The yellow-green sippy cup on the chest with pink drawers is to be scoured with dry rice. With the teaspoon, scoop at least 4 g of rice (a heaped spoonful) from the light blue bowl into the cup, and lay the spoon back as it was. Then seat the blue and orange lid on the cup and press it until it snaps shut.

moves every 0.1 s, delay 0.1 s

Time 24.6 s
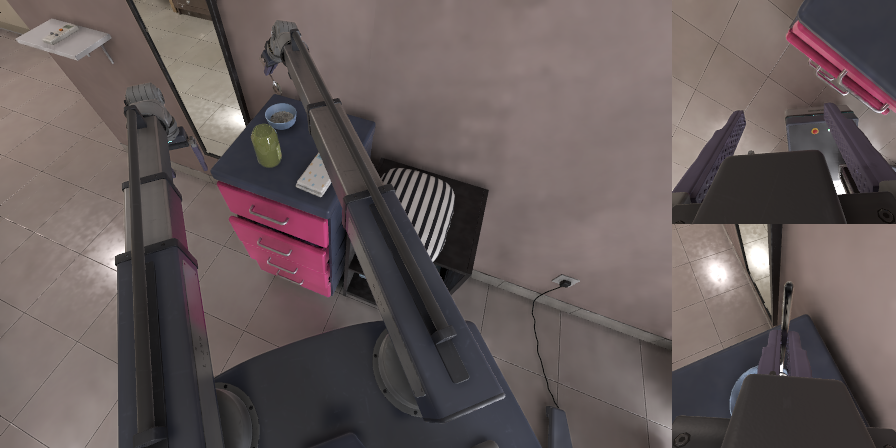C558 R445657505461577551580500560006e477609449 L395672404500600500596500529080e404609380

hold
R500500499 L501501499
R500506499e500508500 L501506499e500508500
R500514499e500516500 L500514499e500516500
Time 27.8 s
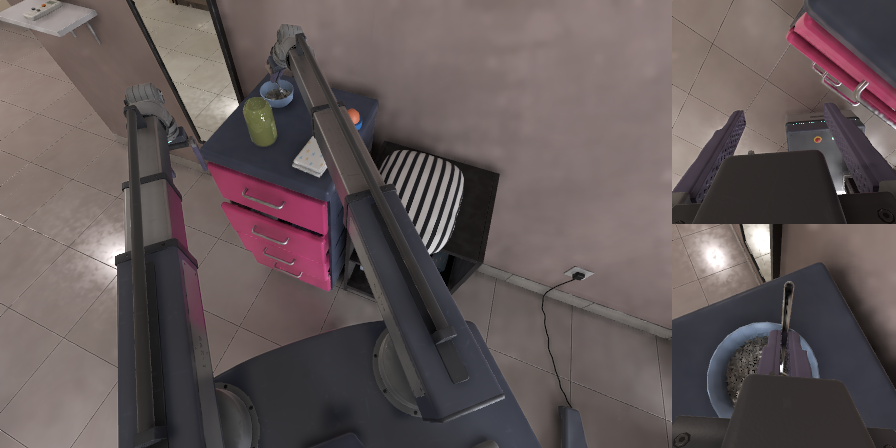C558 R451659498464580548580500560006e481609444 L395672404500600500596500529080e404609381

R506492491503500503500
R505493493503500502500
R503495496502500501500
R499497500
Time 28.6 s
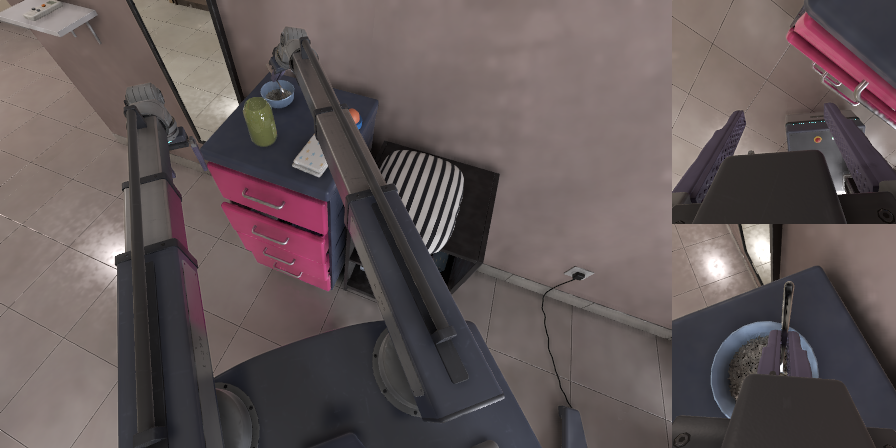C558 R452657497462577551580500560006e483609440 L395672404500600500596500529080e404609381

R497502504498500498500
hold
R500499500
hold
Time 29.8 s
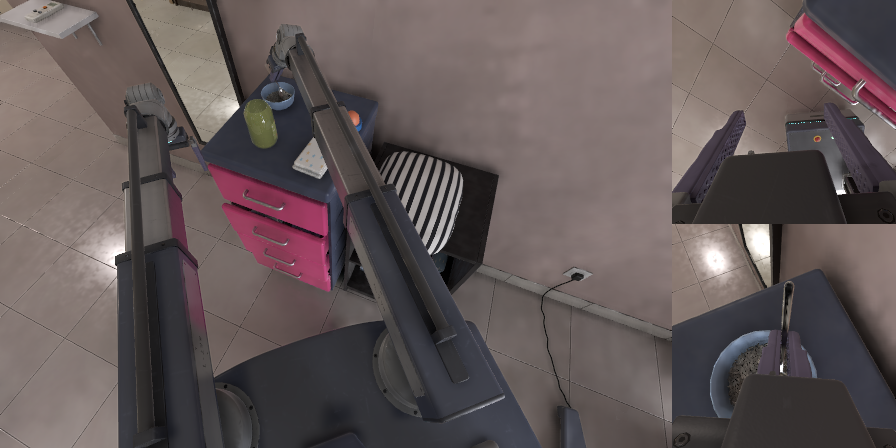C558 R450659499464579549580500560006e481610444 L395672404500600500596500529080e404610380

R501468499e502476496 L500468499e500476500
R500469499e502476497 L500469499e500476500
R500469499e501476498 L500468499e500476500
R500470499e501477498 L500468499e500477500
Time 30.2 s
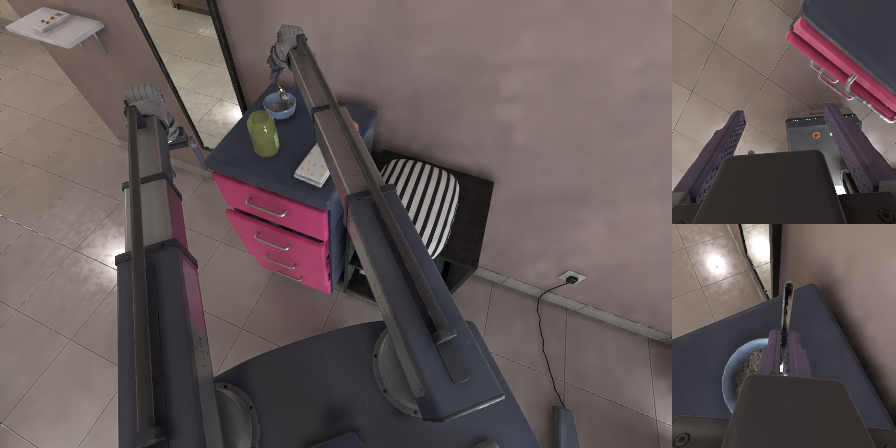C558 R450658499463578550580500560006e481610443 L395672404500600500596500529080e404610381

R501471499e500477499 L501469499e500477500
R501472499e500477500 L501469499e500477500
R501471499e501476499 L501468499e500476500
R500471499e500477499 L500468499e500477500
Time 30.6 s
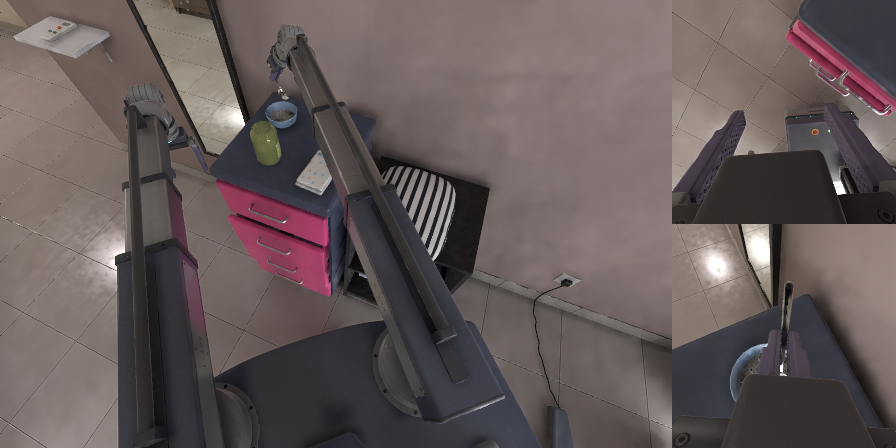C558 R450658499463578550580500560006e481610443 L395672404500600500596500529080e404610380

R500471499e500477499 L500469499e500477500
R500473499e499477500 L500470499e500477500
R501477499e498477503 L500475499e500477500
R500484499e498484503 L501482499e500484500
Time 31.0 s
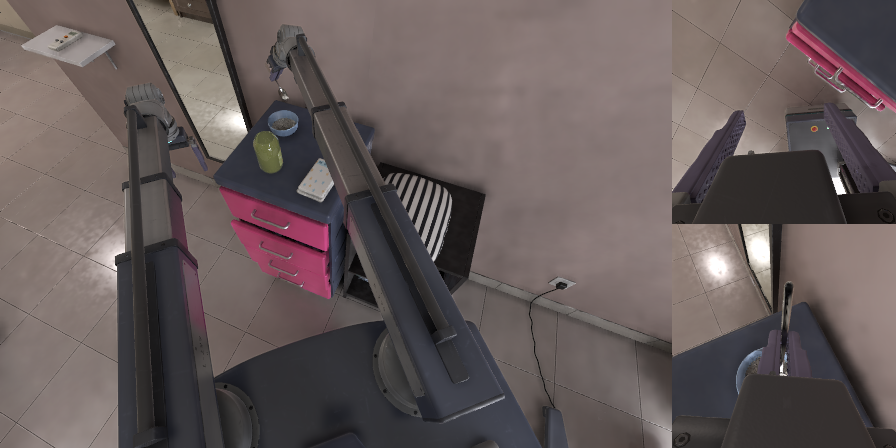C558 R450658499463579549580500560006e481610443 L395672404500600500596500529080e404610380

hold
hold
hold
hold
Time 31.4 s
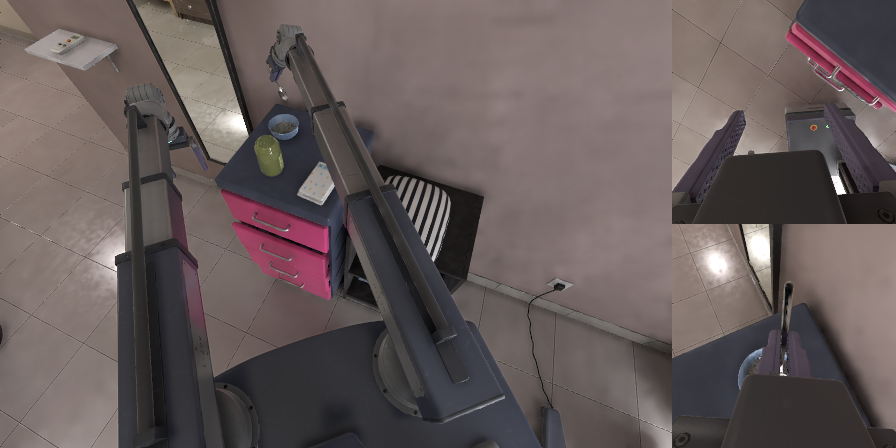C558 R450659499464579549580500560006e481609444 L395672404500600500596500529080e404609380

hold
R500503500497500498500
R499508500494500495500
R497512497491500493500
R495513491490500492500
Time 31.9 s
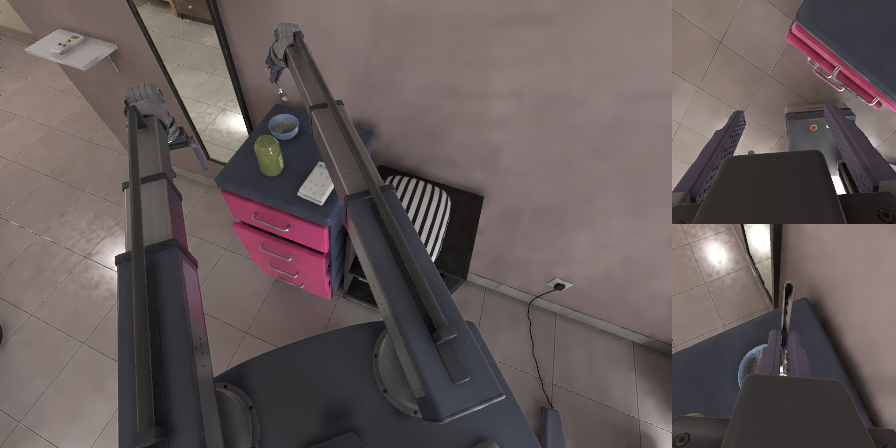C558 R450661499467583544580500560006e479609446 L395672404500600500596500529080e404609380

R492512483489500492500
R490510474490500492500
R489507464492500494500
R489504457495500496500
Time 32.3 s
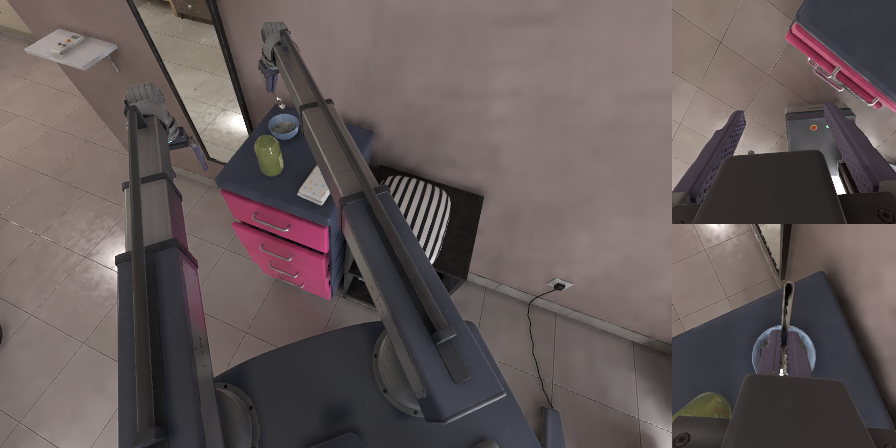C558 R446667491476592532580500560006e471609448 L396672404500600500596500529080e404609380

R488501453497500498500 L500498499
R488499452
R487498452
R488498454
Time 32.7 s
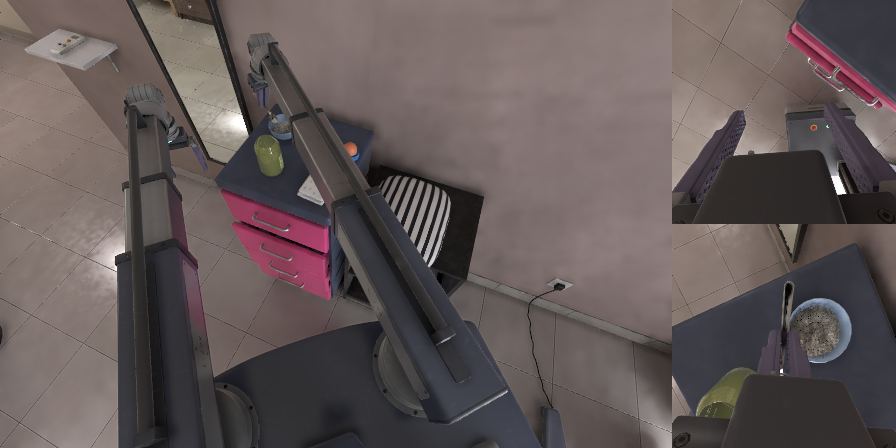C558 R441667473479593528580500560006e465609434 L395672404500600500596500529080e404609381

R489498459
R492499466
R494499475
R496498483500500501500
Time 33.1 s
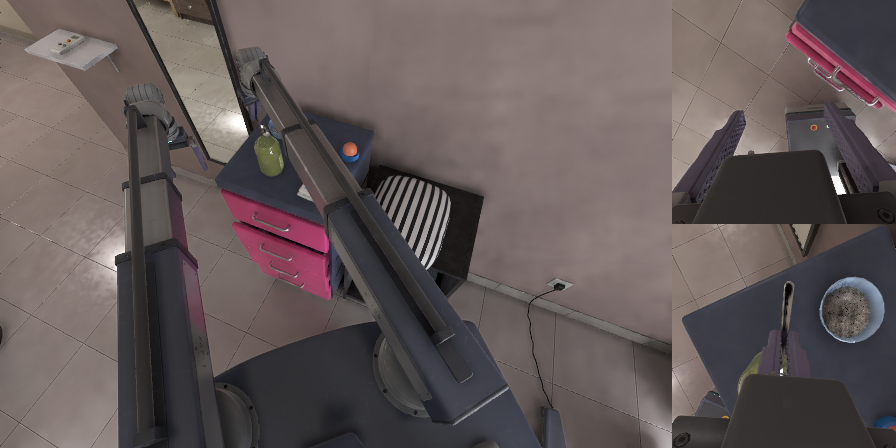C558 R437667457479593528580500560006e462609418 L395672404500600500596500529080e404609381

R499494491504500503500
R501490496508500506500
R502484497512500509500
R503480497514500511500
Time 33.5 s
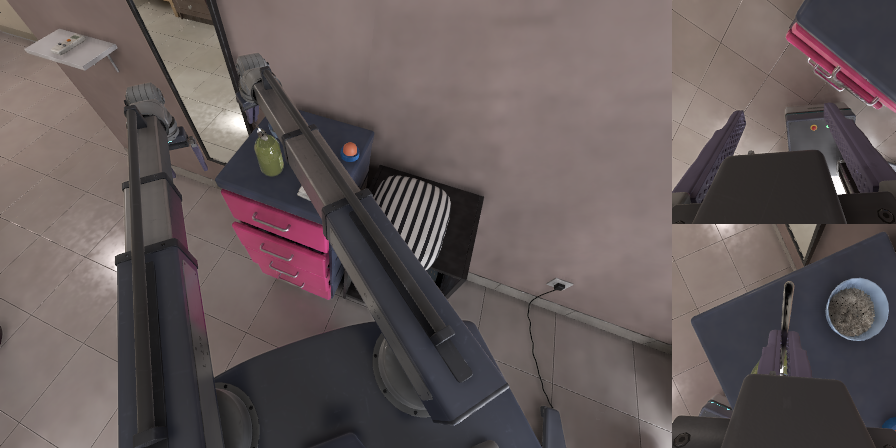C558 R436665454474590535580500560006e463609411 L395672404500600500596500529080e404609381

R503479496513500510500
R503481497511500508500
R502488498507500505500
R501494499
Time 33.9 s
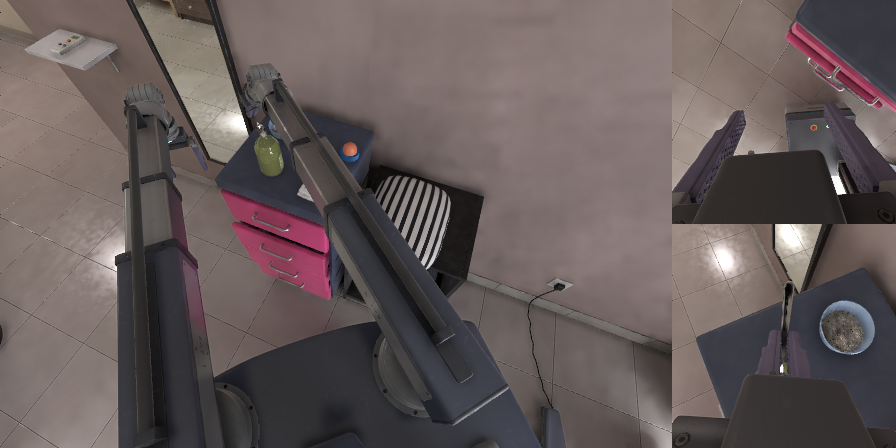C558 R437658453463579549580500560006e471609401 L395671404500600500596500529080e404609381

hold
hold
hold
hold
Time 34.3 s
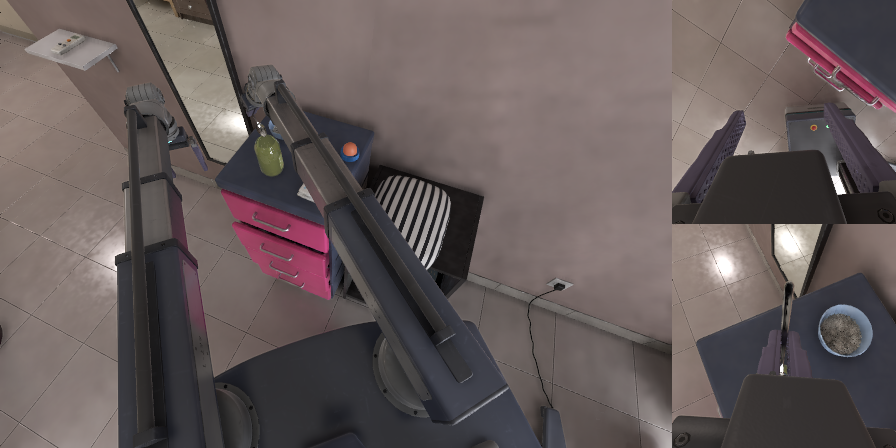C558 R437658453462578550580500560006e472609399 L395672404500600500596500529080e404609381

R501500499 L501500499
R501506499e500507500 L500505499e500507500
R501514499e500515500 L500514499e500515500
R500522499e499521501 L500522500e500521500
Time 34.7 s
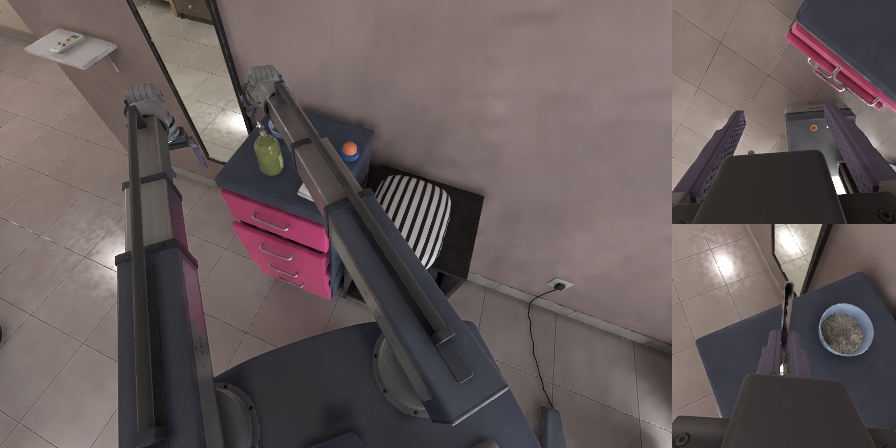C558 R437658453462578550580500560006e472608399 L395671404500600500596500529080e404608381

R500524500e499524501 L501524500e500524500
R500521500e500522500 L501521499e500522500
R501513499e500515500 L501513499e500515499
hold
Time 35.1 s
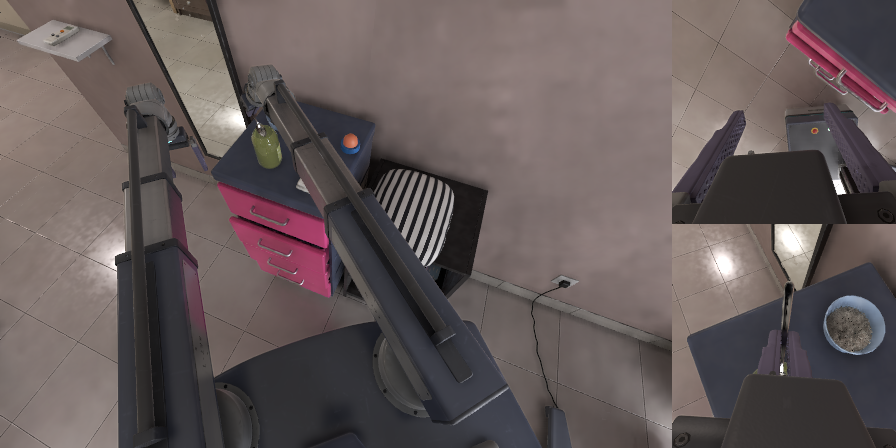C558 R437658453462578550580500560006e472608399 L395672404500600500596500529080e404608381

hold
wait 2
L500499499
hold
R500494499503500502500
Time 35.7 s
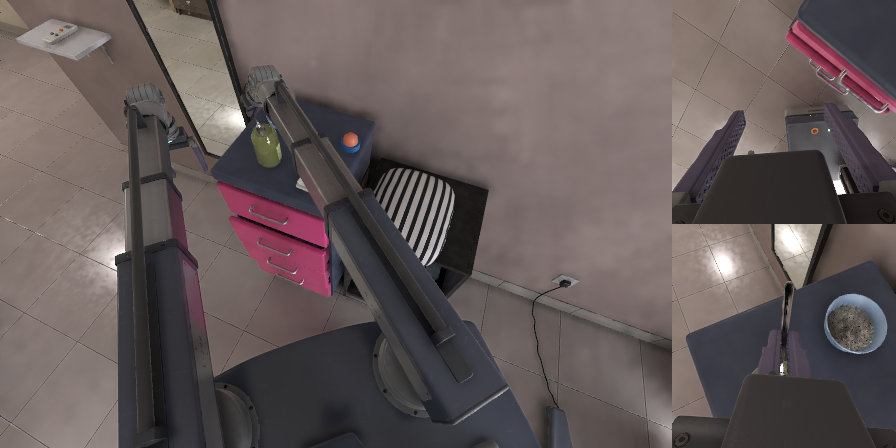C558 R437658453462578550580500560006e472609399 L395672404500600500596500529080e404609381

R501488499506500505500
R502482498509500507500
R502478498511500509500
R502474497512500509500
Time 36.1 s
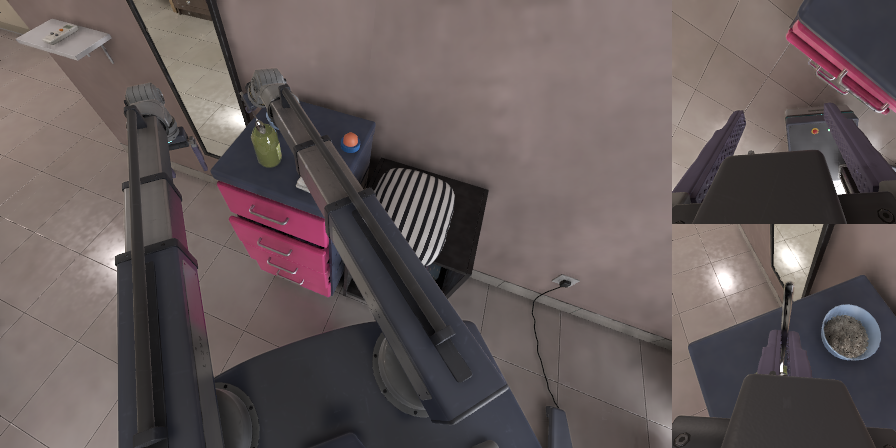C558 R437653453457570557580500560006e474609396 L395671404500600500596500529080e404609381

R502472497513500510500
R503470495513500510500
R504468494513500510500
R505466493514500510500
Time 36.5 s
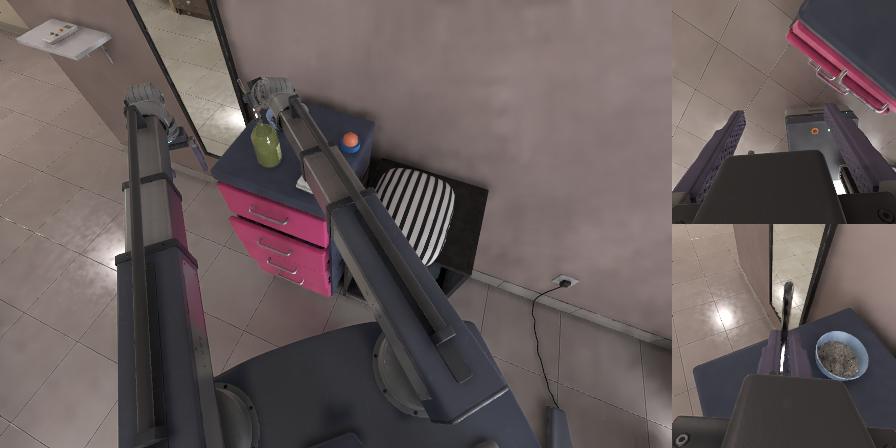C558 R438642452449553568580500560006e480609388 L395671404500600500596500529080e404609381

R506465492514500511500
R507467492513500510500
R506471493511500508500
R504481495507500505500
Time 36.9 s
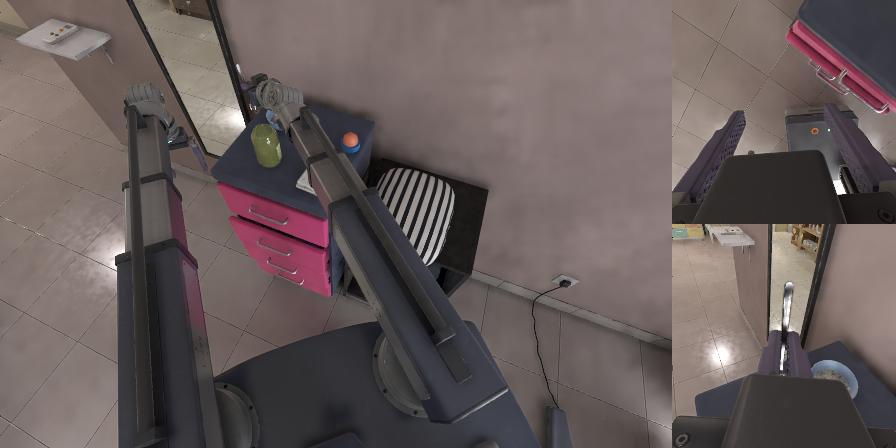C558 R440629449443533576580500560006e486609379 L395671404500600500596500529080e404609381

hold
hold
hold
hold
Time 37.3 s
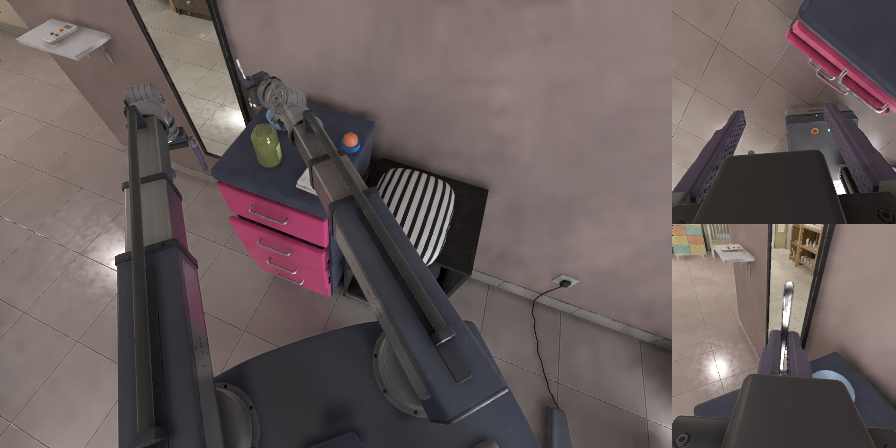C558 R441626448442528577580500560006e487609377 L395671404500600500596500529080e404609381

hold
R496504507498498498500
R493511516496495496500
R489520529493491493500
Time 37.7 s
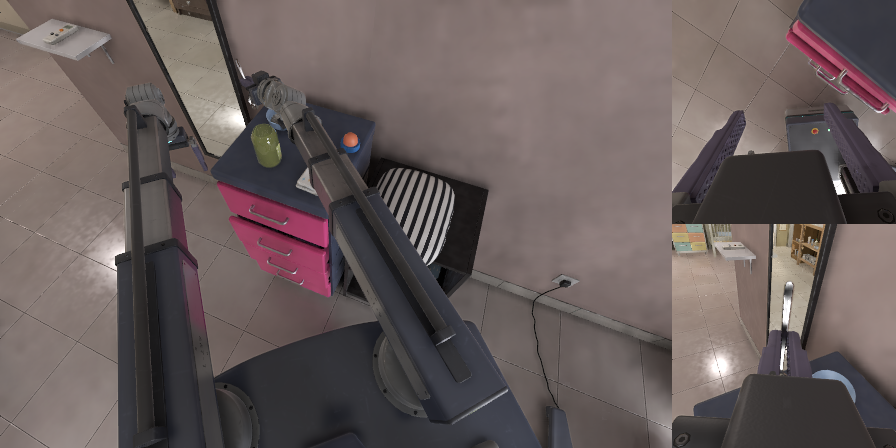C558 R440627450442530575579499561006e487609378 L395671404500600500596500529080e404609381

R487528538491487489500
R487533546490484486500
R489534549490483484500
R494533551492483483500
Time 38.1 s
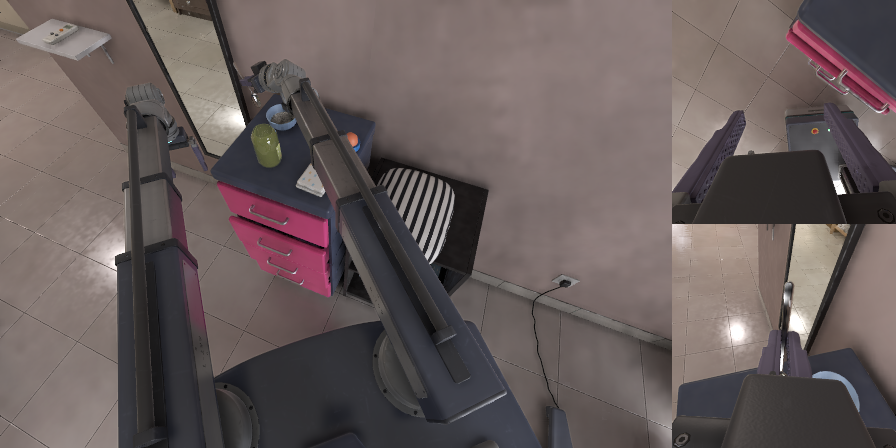C558 R435639466435548559566496575006e485609401 L395671404500600500596500529080e404609381

R499531550493482482500
R504528548495483482500
R506524546497485484500
R506517536499488487500
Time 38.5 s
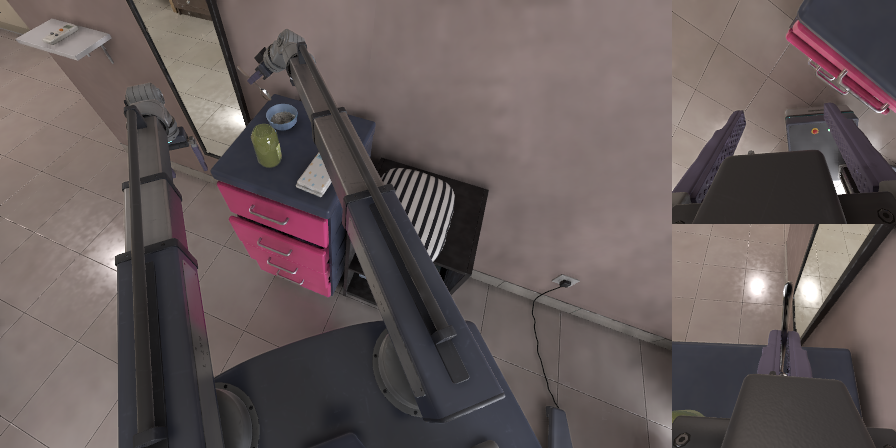C558 R435652486437568538544490589006e482609435 L395672404500600500596500529080e404609380

R506510524500492491500
R504504511500496495500
R501500503
R500498499
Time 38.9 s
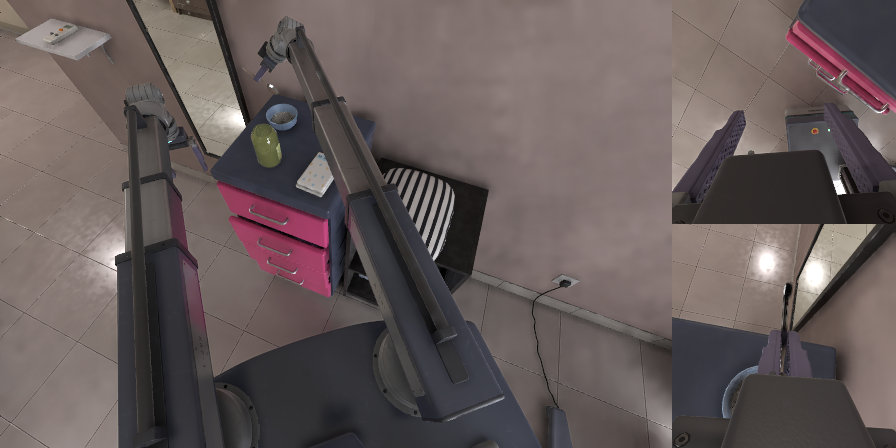C558 R437656496442575531533487593006e480609452 L395672404500600500596500529080e404609380

hold
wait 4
R500498498
hold
hold
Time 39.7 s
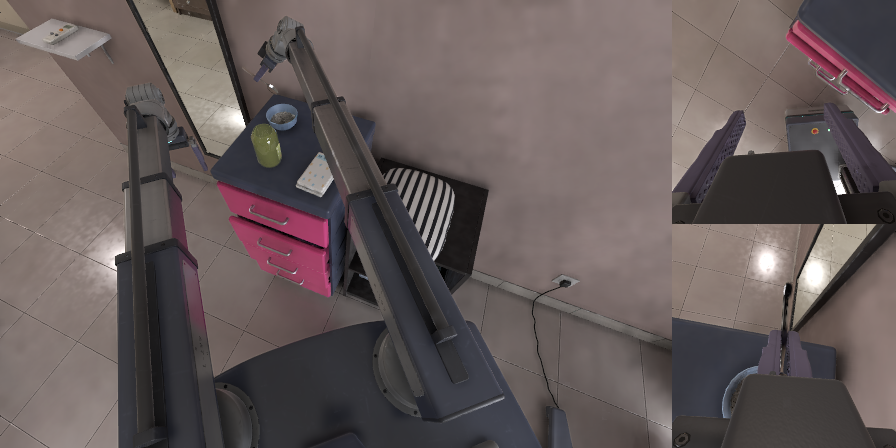C558 R437656496442575531533487593006e480609452 L395672404500600500596500529080e404609380

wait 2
R500502499e500504500 L500503499e500504500
R500509499e500512500 L500510499e500512500
R500518499e500519500 L501519499e500519500
R501525499e499523501 L501526499e500523500
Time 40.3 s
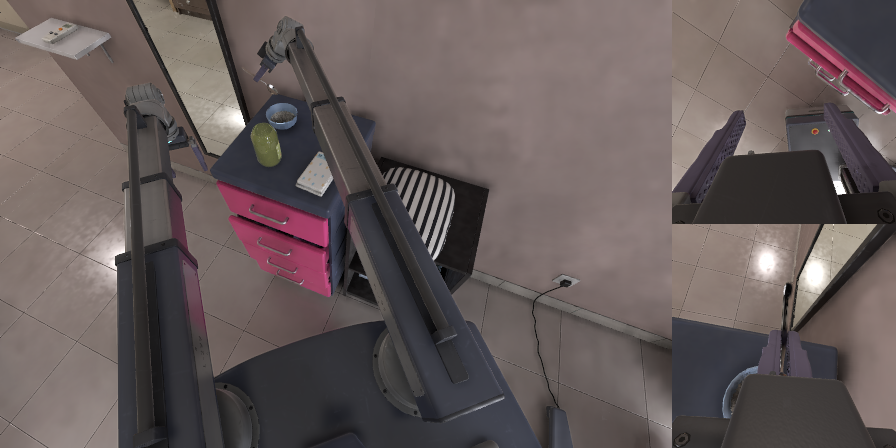C558 R436656495442575531533487593006e480609452 L395671404500600500596500529080e404609381

R501528499e498524502 L501529499e500524500
R500528499e497524502 L500529499e500524500
R500526499e498523501 L500528499e500523500
R500525499501500502500e500523500 L500529499e500523500
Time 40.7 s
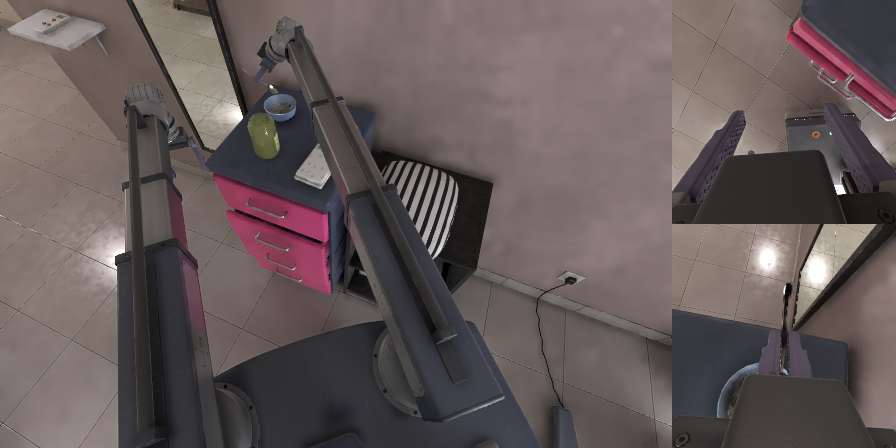C558 R436657495443576531533487593006e479609452 L395672404500600500596500529080e404609380

R501525499e500523500 L500529499e500523500
R501523499e501523500 L500527499e500523500
R501519499e503524498 L500523499e500524500
R501511499e503515498 L501514499e500515500
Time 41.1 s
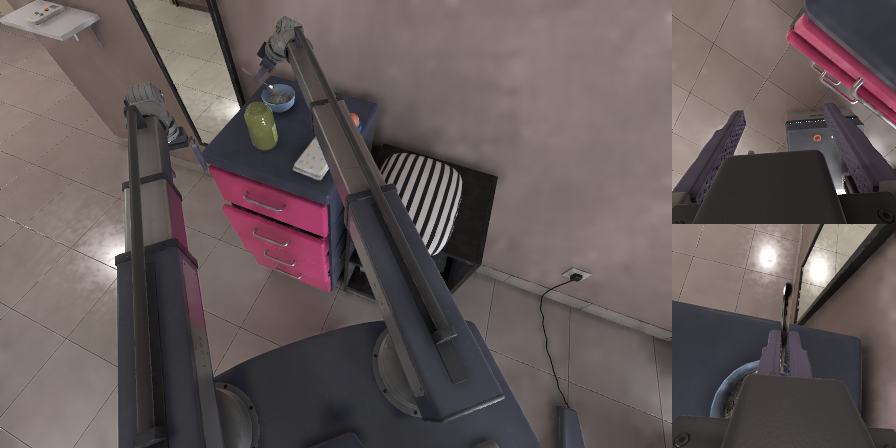C558 R436657495443576531533487593006e480609452 L395672404500600500596500529080e404609380

hold
R500497499
hold
hold
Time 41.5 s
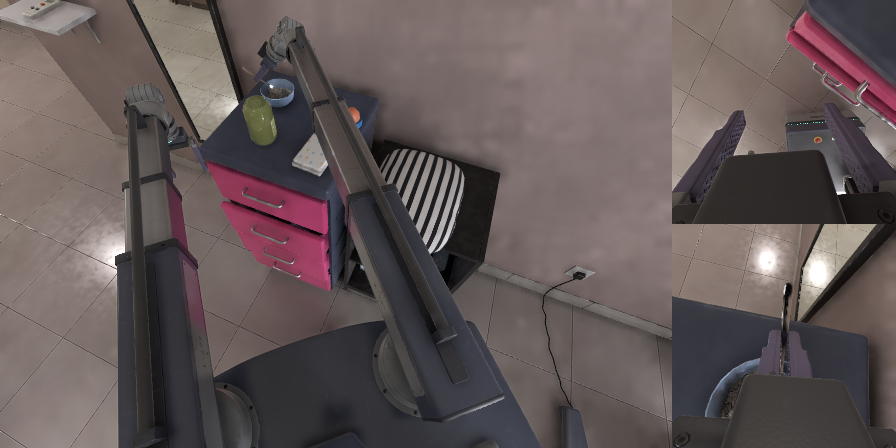C558 R437656496442575531533487593006e480609452 L395672404500600500596500529080e404609380

hold
hold
R502500499500500499500
R505502499500500497500
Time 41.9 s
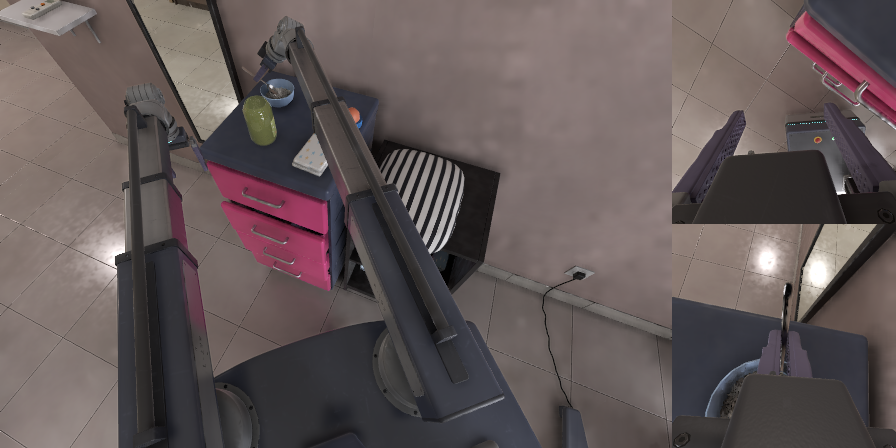C558 R436656496442575531533487593006e480609452 L395672404500600500596500529080e404609380

R507502498499500497500
R509502497499500498500
R510500497
R511499497500500499500
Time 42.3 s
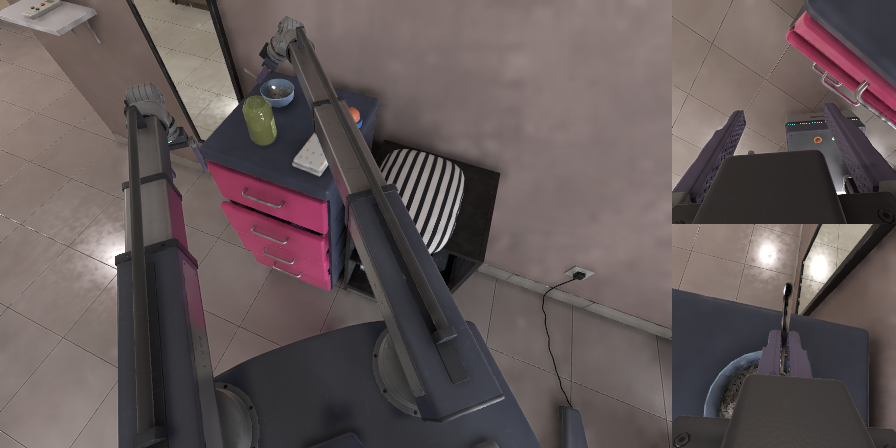C558 R439657495444577531533487593006e481609452 L395672404500600500596500529080e404609380

R511499497
R511498497
R511498497
R510498497
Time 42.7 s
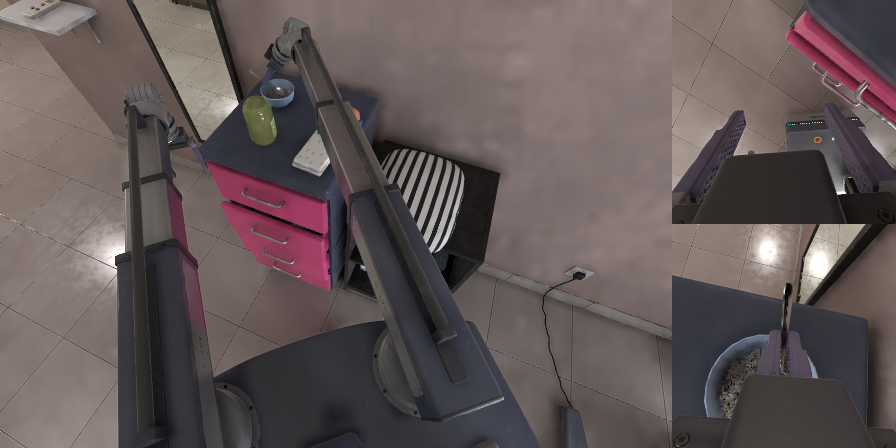C558 R443658494445578531533487593006e484609451 L395672404500600500596500529080e404609380

R510496497501500501500
R510494497501500503500
R510493497501500504500
R509493497501500504500
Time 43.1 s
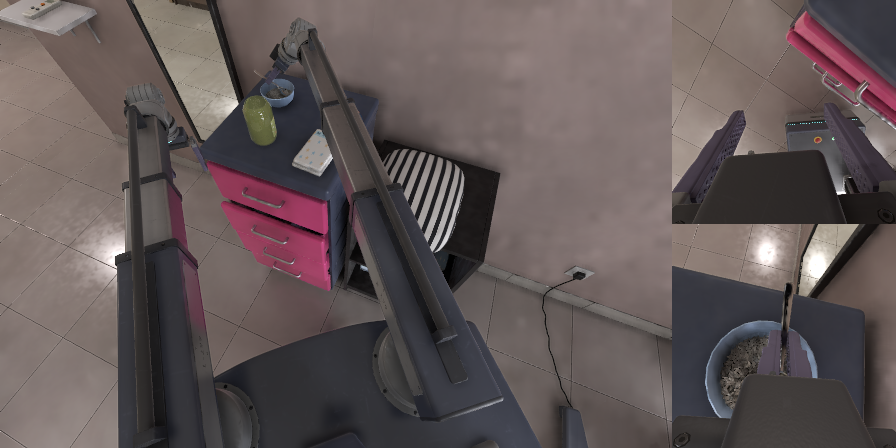C558 R447657493443576531533486593006e489609449 L395672404500600500596500529080e404609380

R507494498501500503500
R505495498500500502500
R500497499500500501500
R495499500500500499500
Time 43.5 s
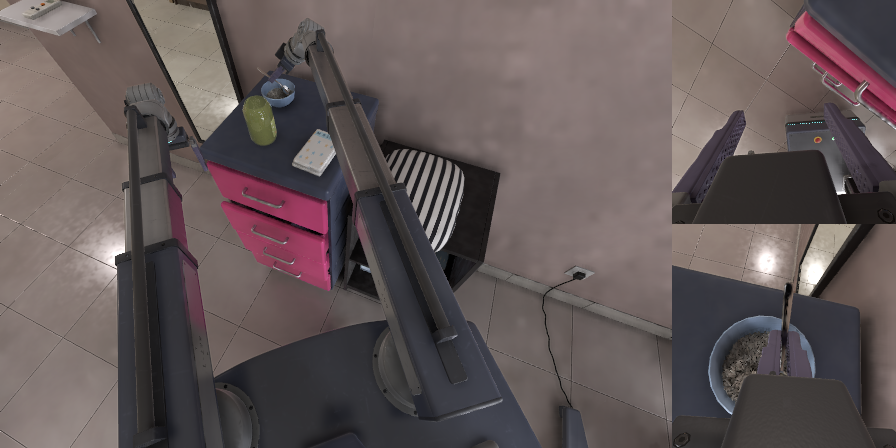C558 R450655493440573532534487593006e493609448 L395672404500600500596500529080e404609380

R491501501500500498500
R490503501499500497500
R492503501499500497500
R494502501500500497500
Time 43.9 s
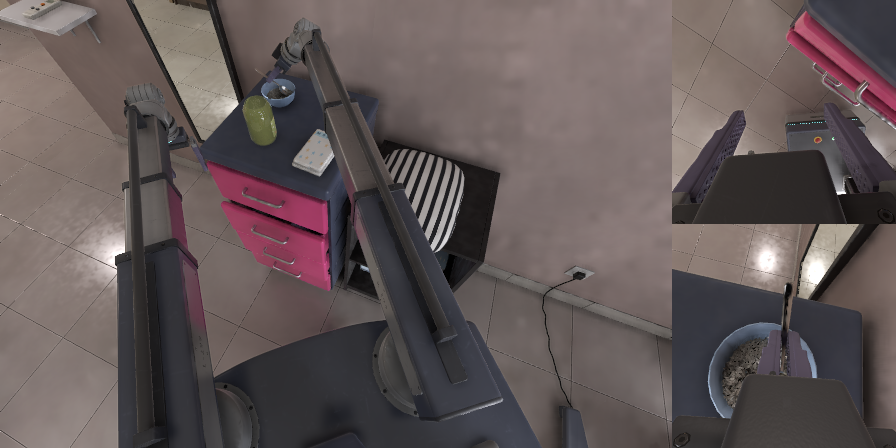C558 R447656493442575531533487593006e490609449 L395672404500600500596500529080e404609380

hold
hold
hold
hold
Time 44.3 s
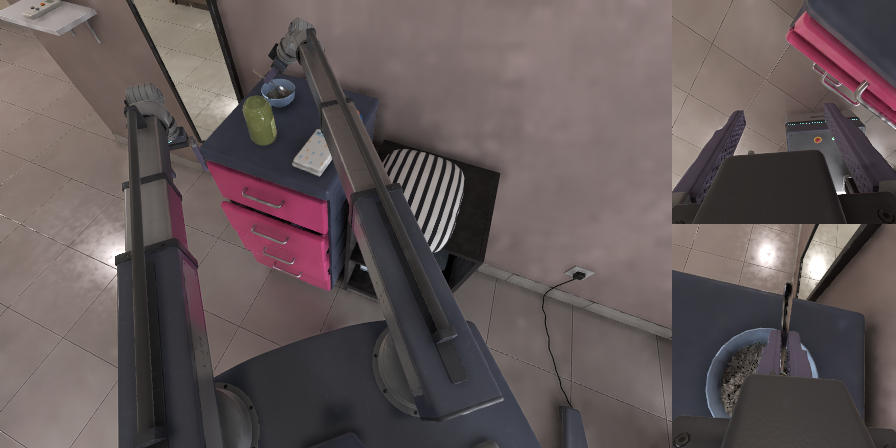C558 R445657494444576531533486593006e487609450 L395672404500600500596500529080e404609380

hold
R500497499 L500497499
R500493499e500495500 L500493499e500495500
R500487499e500489500 L500487499e500489500
